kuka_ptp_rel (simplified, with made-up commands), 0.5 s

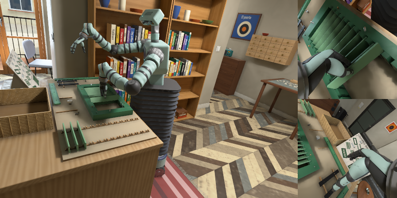R joints 77 17 -16 71 84 -113 32, 613 -25 300, 0 0 -100, 70 72 0, 81, tips 13 -10 103, 18 89 104, 3 90 105. L joints 34 57 -35 120 100 -118 32, 375 263 66, -22 51 -83, -42 72 55, 1, tips 12 -32 105, 20 -45 105, 5 -47 105. Torso joints 254. Base. Camera 261 1428 600, -15 -90 -40, -99 11 13

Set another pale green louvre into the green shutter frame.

R: PTP_REL {A1 -0.19, A2 -0.04, A3 0.04, A4 -0.33, A5 -0.22, A6 0.38, A7 -0.50}
L: PTP_REL {A1 -20.65, A2 -2.55, A3 20.35, A4 2.06, A5 -7.24, A6 20.46, A7 -25.98}
L: GRIP(0.0)
SET_torso({t1 1.3})
